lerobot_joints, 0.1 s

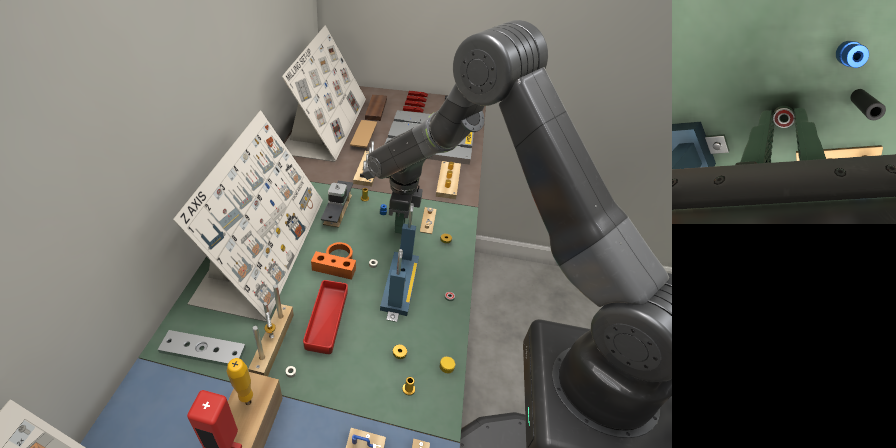R joints 37 57 77 0 46 -36, 469 -386 24, 0 0 -100, -1 -100 0, 21. Torso joints 481. Base. Camera 382 483 811, 21 -71 -67, -96 -27 -2
{"j1.pos": 36.7, "j2.pos": 57.2, "j3.pos": 77.2, "j4.pos": 0.1, "j5.pos": 45.7, "j6.pos": -36.3, "grip.pos": 19, "t1.pos": 480.9, "forward.pos": 0.0, "left.pos": 0.0, "turn_left.pos": 0.0}

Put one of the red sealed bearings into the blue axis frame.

{"j1.pos": 36.6, "j2.pos": 52.7, "j3.pos": 77.2, "j4.pos": 0.0, "j5.pos": 50.1, "j6.pos": -36.2, "grip.pos": 0, "t1.pos": 481.1, "forward.pos": 0.1, "left.pos": 0.2, "turn_left.pos": 0.0}
